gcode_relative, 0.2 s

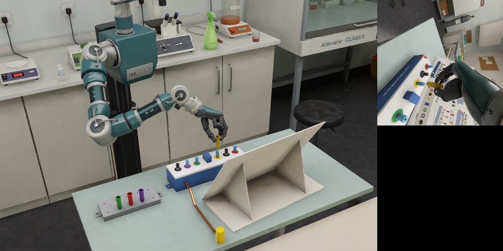R 573 60 155, 56 -13 -82, 23 97 0, 11, tips 15 32 124, 24 58 125, 6 58 125, -10 42 57, -22 41 52. Base. Camera 1572 -827 968, -70 52 -49, 62 79 -4

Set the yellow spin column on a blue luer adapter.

G91 G1 X0.9 Y-2.8 Z-3.5 A0.0 B0.0 C0.0 S0.0
